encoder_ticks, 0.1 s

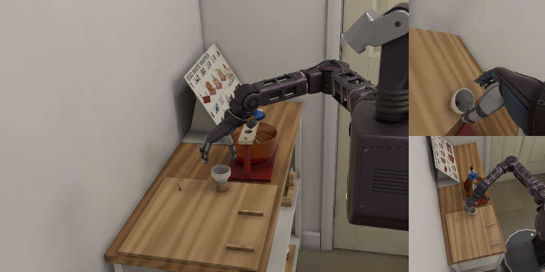R joints 83 72 -88 109 77 -51 16, 499 -263 123, 0 -1 -100, 91 42 -1, 70, tips 12 -2 105, 18 81 105, 3 80 105, -11 80 102, -23 81 90. Torso joints 621. Base. Camera 102 884 806, 32 -84 -45, -94 -31 -9
2997,2868,1048,3292,2919,1464,2232,70,12,-2,105,18,81,105,3,80,105,-11,80,102,-23,81,90,621,0,0,2048

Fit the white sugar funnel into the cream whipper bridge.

2988,2869,1046,3294,2910,1477,2237,70,12,-2,105,18,81,105,4,81,106,-11,80,102,-23,82,89,621,0,0,2048
